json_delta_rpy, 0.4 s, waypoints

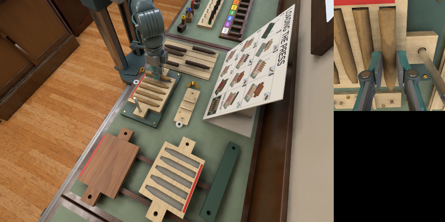R 609 -376 70, 0 1 -100, -23 97 1, 18. Base. Camera 918 -696 580, -30 34 -89, 81 59 -4

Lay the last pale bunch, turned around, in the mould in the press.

{"arm": {"position": {"x": -0.1, "y": -0.1, "z": -13.8}, "rotation": {"roll": -0.4, "pitch": 0.3, "yaw": 0.0}, "grip": 0.17}, "base": {"forward": 0.1, "left": -0.2, "turn_left": 0.0}}
